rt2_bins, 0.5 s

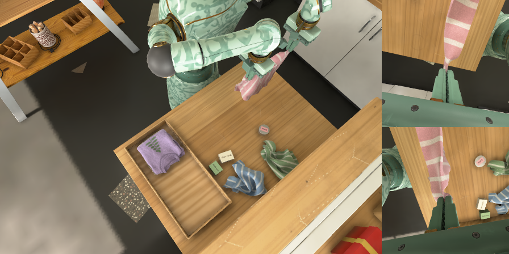R 455 -96 304, 0 5 -100, 100 0 0, 2. L 456 118 299, 1 1 -100, -100 -1 -1, 2. Base. Camera 690 -543 1011, -28 20 -94, 61 79 -1

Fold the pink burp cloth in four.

0 128 128 128 128 128 128 254 128 128 128 128 128 128 255 64 128 128
